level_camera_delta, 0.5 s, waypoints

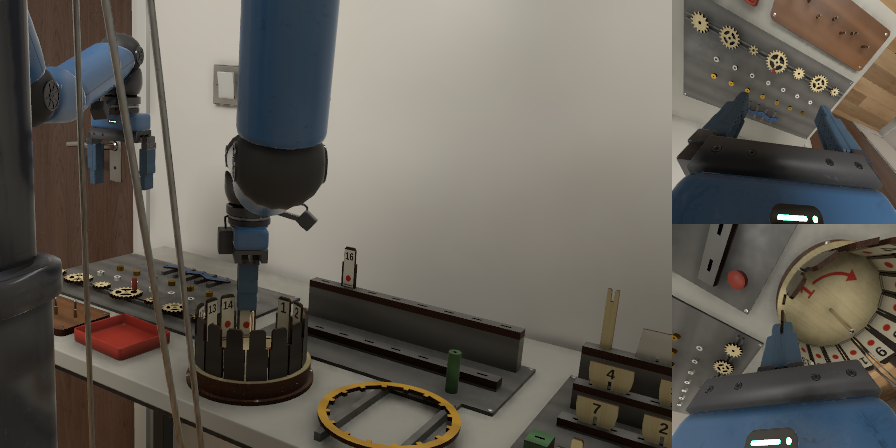R -117 365 1054, 0 100 0, 21 0 -98, 3. L -379 231 1298, 0 100 0, -95 0 31, 94. Base. Camera 455, 1 22 98, 100 -6 0

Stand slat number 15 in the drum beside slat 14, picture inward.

R500500500500500500511 L500500500 B500500500
